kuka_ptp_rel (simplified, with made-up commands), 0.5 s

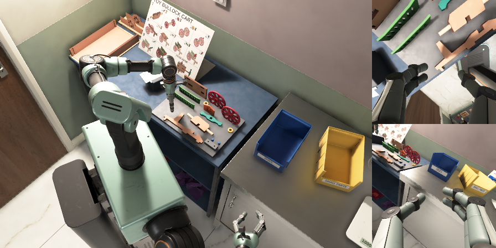R joints -35 30 121 93 -30 -11, 400 -174 177, 69 66 -29, 71 -56 42, 34, tips 0 -26 145, 12 25 146, -12 25 146. L joints -18 71 104 68 -76 83, 375 493 136, 1 -2 -100, -34 -94 1, 60, tips 0 57 145, 12 -20 147, -12 -20 147. Torso joints 829. Base. Camera 4 -401 1367, 25 50 -83, 89 -45 0

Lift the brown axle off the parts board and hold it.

R: GRIP(33.5)
L: PTP_REL {A1 2.43, A2 -5.29, A3 0.21, A4 -4.08, A5 -2.72, A6 -20.99}
L: GRIP(59.7)
